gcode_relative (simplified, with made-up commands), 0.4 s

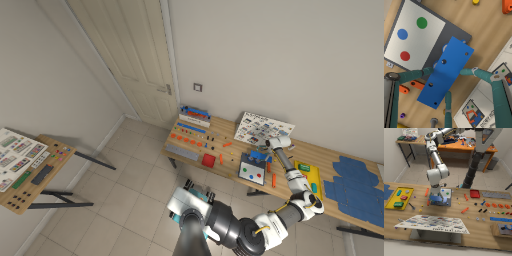R 627 -343 910, 0 0 -100, 99 14 0, 66, tips 0 -44 200, 32 19 199, -31 19 199. Base. Camera 37 21 1995, 44 24 -87, 47 -88 -1

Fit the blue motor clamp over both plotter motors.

G91 G1 X-13.1 Y21.4 Z-13.5 A-0.1 B0.2 C0.3 S51.0
